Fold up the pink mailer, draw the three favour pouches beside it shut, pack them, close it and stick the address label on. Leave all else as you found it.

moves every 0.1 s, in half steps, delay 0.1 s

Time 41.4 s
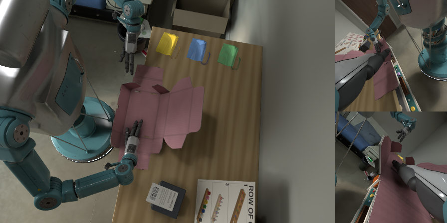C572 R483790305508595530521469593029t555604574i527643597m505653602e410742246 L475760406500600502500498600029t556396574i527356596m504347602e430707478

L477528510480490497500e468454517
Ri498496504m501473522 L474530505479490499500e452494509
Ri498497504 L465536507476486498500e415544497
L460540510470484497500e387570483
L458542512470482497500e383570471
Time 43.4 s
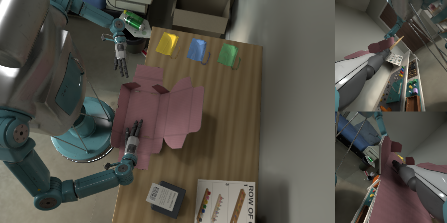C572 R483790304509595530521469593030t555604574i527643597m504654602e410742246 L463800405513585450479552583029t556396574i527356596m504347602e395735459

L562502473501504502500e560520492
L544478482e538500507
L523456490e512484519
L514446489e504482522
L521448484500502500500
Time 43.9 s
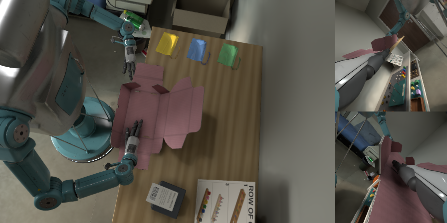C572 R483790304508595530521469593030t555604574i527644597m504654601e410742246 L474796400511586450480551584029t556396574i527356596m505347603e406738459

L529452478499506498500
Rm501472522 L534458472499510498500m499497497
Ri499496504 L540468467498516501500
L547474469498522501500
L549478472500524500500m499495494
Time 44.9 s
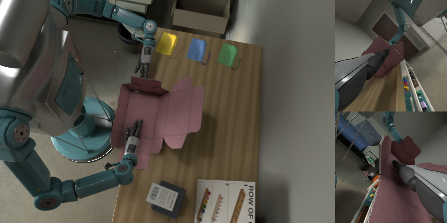C572 R483790304508595530521469593030t555604574i527643597m504654601e410742246 L493776389498586448504552585031t556396574i527356597m504344599e432737456

L524446492503510500500
Ri499495505m501472523 L520448493503508500500m500499499
L512464509503504500500
Ri499495506m501471523 L506484528504500499500
Rm501472522 L502498539504498499500m500500501
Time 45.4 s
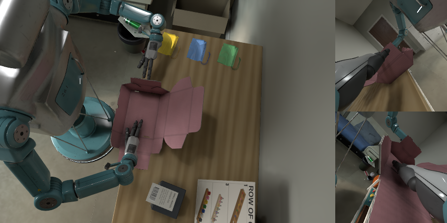C572 R483790304508595530521469593030t555604574i527643596m505654602e410742246 L497765390494587451510550586031t556396574i527356597m504344599e440734457

L503500540504498499500e493480523
Ri499496505m501472522 L503500540504498499500m500502503
Rm501472522 L502494539506496501500m500503503
Ri499496504 L493472528511490502500
Ri499497503 L484444512517486499500
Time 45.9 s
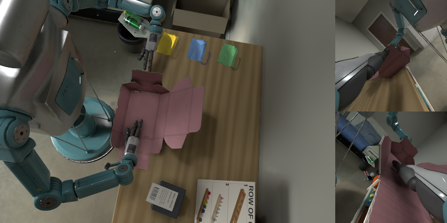C572 R483790304509595530521469593030t555604574i527643597m505654602e410742246 L497763400496589455507546589029t556396574i527356597m504347603e438729462

L476422498522482499500
Ri499496504 L473414488522480499500
L482440489514488499500
L492476493506496501500
Rm501472521 Lm500499500
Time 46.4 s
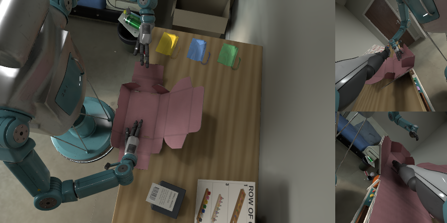C572 R483790304508595530521469593029t555604574i527643597m505654602e410742246 L492746400502595470496530595029t556396574i527356597m504347602e433716473

L502502499498500501500
Rm500472521
Ri499497504
Lt502502501i500501502m500499499
Lt517516510i498509510m500502502
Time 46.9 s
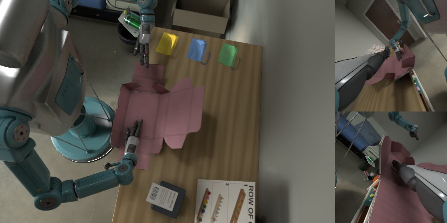C572 R483790304508595530521469593030t555604574i527644597m504654602e410742246 L492746400502595469495531595030t556396574i527356596m504346602e432716474

Lt522544528i497517517m500515513
Ri499497503 Lt504572543i495531523m500536521
Rm501472522 Lt463589541i496524516m500537517
Lt440576523i498515509m500527510
Ri499497504 Lt456545506i499510504m500515503
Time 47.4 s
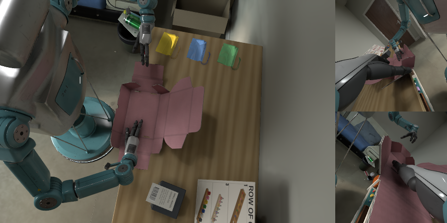C572 R483790304508595530521469593030t555604574i526644597m504654601e410742246 L492747400502595469495531595080t553480624i522386621m504383623e432716473

Lt476521497
Ri499496504 Lt490508498
Ri500497503
hold
Ri500496504
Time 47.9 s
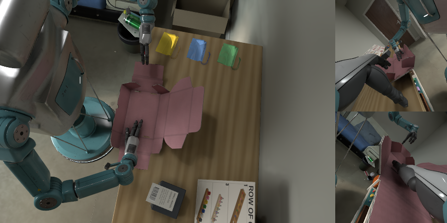C572 R483790304508595530521469593030t555604574i527644596m504654601e410742246 L492747400502595469495531595096t515512623i521394624m504394625e433716473

L504496479506498501500t500495501i500510501m500505500
Rm501471523 L507486437514492502500t500489501i500516501m500511500
R494506492 L510476402520488503500t500487501i500515501m500512500
R492464493485498507500 L511472389522486503500t500487500i500506500m500512500
R493436490485496507500 L510474387524486502500t500497500i500503500m500501500
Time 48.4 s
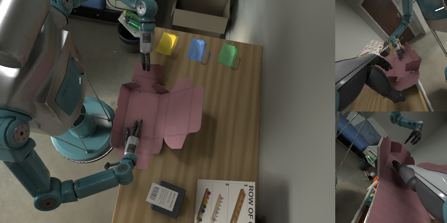C572 R482788304508595529521470593027t555604574i527641599m504650606e410742245 L493743387501598479489521597078t515500624i521410625m504405625e441718469

R494438489i500502498m501480513 L507484387521488501500t501488501i500511500m500504500
R495450471488500504500i500503497m500490504 L502498388517490502500t500498500i500503500m500504500
R494456439479500506500m499519487 L498518391513492500500t500498500
R492458410470500507500m499526481 L494536396510494500500t500499499i500500501m500502500
R496462400466500508500i500501499m499523482 L493554405507494502500t500486499i500509500m500504500
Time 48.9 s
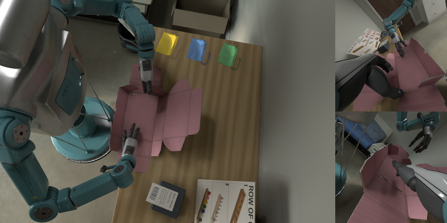C572 R481774294504599516521484597021t556604574i527643598m505637617e411734237 L494743358501600496480504598065t515493625i521415625m504412625e463724446

R502468398469500509500m500511489 L493572425504496502500t500499500i500501500m500501500
R515476398470502507500 L496592455503498500500t500504500i500496500m500501500
R527482397472502506500 L498606481
R535486398473502508500 L499612496
R550492411475502507500 L498596501
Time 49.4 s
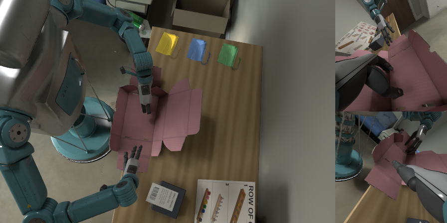C572 R484767266498599489522511597030t556604574i527644597m504653602e415722229 L493765345499600500478499597063t515492624i521415626m504413625e463733432

R575502440479504506500 L498560501
R597510469481504505500 L500532500
R610516486482504503500 L501520502
R595514496487504503500 L500524503
R554508502491502502500 Li500498499
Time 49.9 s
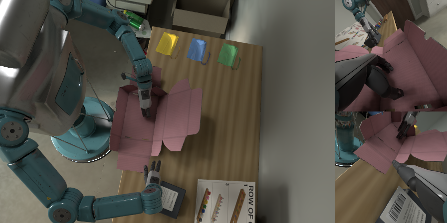C572 R506768254492596473524529593030t556604574i527644597m504654602e435719236 L493775344500600499478501597064t516493624i521416626m504414625e459737432

R517504502 Lt499499500i500497499
L499524506i500496500
Lt499498500
Lm499498501
Lt499497501
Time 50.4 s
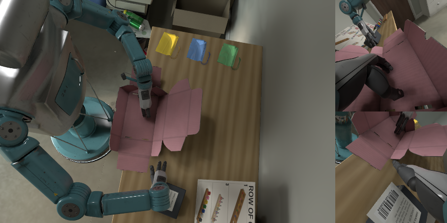C572 R509769254492595470525531592030t556604574i527644597m504654602e441718241 L493775344500600499478501597065t516494624i521414625m504414625e459737432

R504502502 Li500497500
hold
R506502501
Lt499497500m500498501
hold
Li500499500
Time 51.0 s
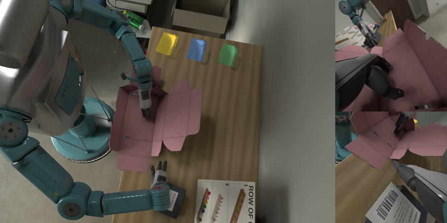C572 R510769254492595470525531592030t556604574i527644597m504654602e442718241 L493775344500600500478500597065t516494624i521413625m504414625e459737432

R501502504 Lt498496500
R501512537496502501500
R499518574491504502500 Li499500501m499497502
R484504568491502502500
R467482533
R450474508 Lt498495501
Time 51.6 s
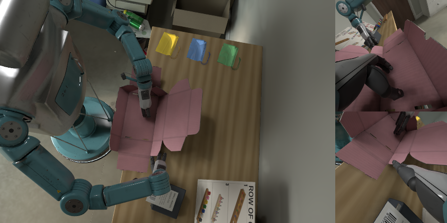C572 R508770265491593466526536590030t556604574i526644597m504654602e441721243 L493775344500600499478501597065t515493624i521413626m504414625e459737432

R445480507501500502500i501500500 Lt499495500i500498499m500499500
R447486516 Lt500491500i500501500m500501500
R450490523501498502500 Lt500486500i500505500m500504500
R454486532501494502500 Lt500484499i500507500m500504500
R462480539501490502500i502500500 Lt500486500i500505500
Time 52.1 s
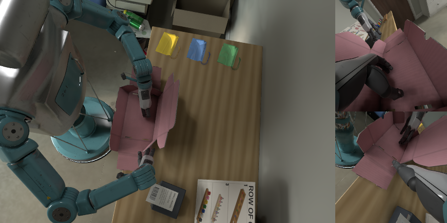C572 R494765269491593465526536590030t556604574i526643597m504654602e432722236 L493775344500600499478501597065t515493624i521413626m504414625e459737432

R480474546501486502500 Lt500488500i500504500m500503500
R496474548500484503500 Lt500492500i500503500m500501500
R516480548500486500500 Lt500494500i500502500m500499500
R534490547500488500500i499500500 Lt500496500i500501500
R544502544501490502500 Lt500497500
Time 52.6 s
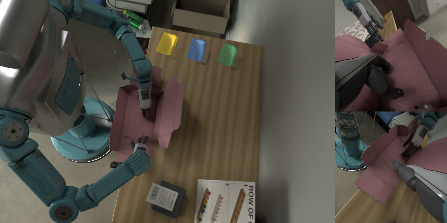C572 R490759280495593464515536592029t556604574i528643597m504652603e434723239 L493775344500600500478500597063t516492624i521413626m504416625e459737432

R547512542501492502500 Li500499500
R547522535m500502498 Lt500498500m500498500
R543522527
R516488508
R480446487m499501499 Lt499499500
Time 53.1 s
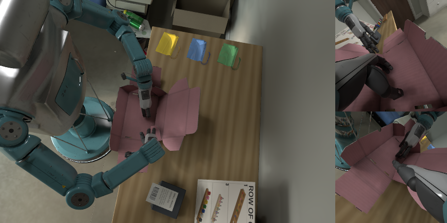C572 R501762290495593464510536593030t556604574i527643597m505654601e445723249 L493775344500600500478500597063t516492624i521413625m504416625e459737432

R459420469m499501498e482470453
R451418465500502500500m499499500e476458443
R434454460m500499501e456472438
R414498457
R403530456
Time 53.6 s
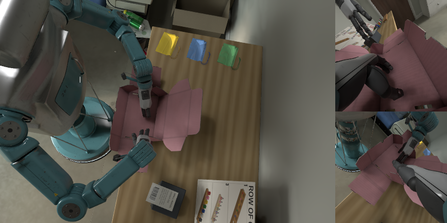C572 R491746283497593464511536593030t556604574i527643597m504654601e440716238 L493775344500600499478501597064t516493624i521413625m504415625e459737432

R403538456m500499501
R403540458
R403538458
R404538457501498502500
R410542461
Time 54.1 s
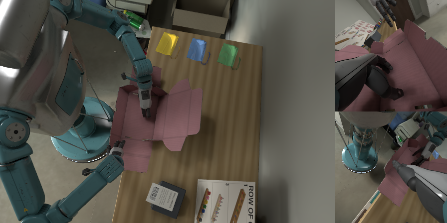C572 R465755272496593464511536593029t556604574i527643597m504653602e413713223 L493775344500600499478501597064t516493624i521413625m504415625e459737432

R439560486
R477572513
R515540513
R539494498
R556470495
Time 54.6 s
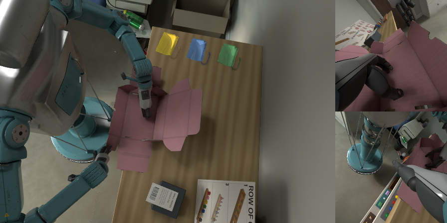C572 R453768269496593465510535593029t556604574i528643598m504653602e401709219 L493775344500600499478501597064t516493624i521413625m504415625e459737432

R564472504
R563476520i495502498
R557480535496504498500i491503497
R542484551i488505495
R526488563i486507494
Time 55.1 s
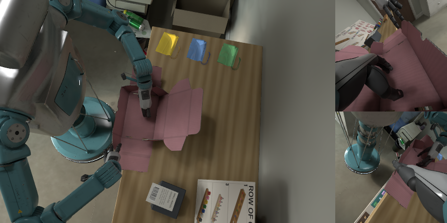C572 R465760271496594467507534594026t556604574i538636603m504653602e412715224 L494775344501600499477501597065t514495624i520414625m504415625e459737432

R509498571i486511491
R496512574i487512489
R489524564i492506493
R484532558i494506492m502497504
R483544551i495506493m502495506 Lt503497501
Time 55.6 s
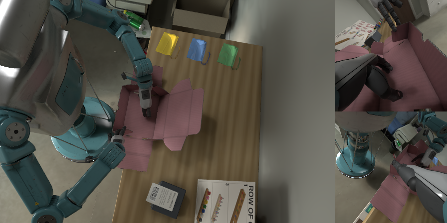C572 R467757288497595469509531595032t556604574i522643597m503660594e422722231 L494775344501600499477501597066t512495624i521414625m504414625e459737432

R485542547i505499502m501498503
R490528530i507496505m500499502
Ri507496505
Ri503497503
Ri503500499 Lt503495500i500499500
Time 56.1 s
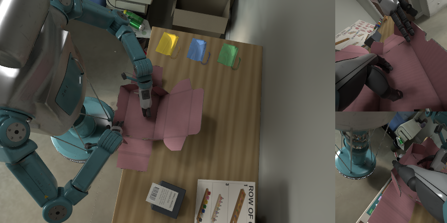C572 R464765297496593464510536593030t556604574i525643597m504654602e424728237 L494775344501600499478501597066t512495624i521414625m504414625e459737432

hold
Ri503502496
hold
R500502497i502502495 Lt503496501
hold
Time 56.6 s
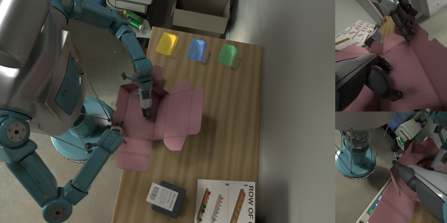C572 R464765297496593464510536593029t556604574i527641600m504654602e424728237 L494775344501600499478501597066t512495624i521414625m504414625e459737432

Ri502501496 Li501498501
Ri501501498
Ri499499502
Ri499500501 Lt503494501i500499500
R504486492i499498503 Lt503490500i500502499m500502500
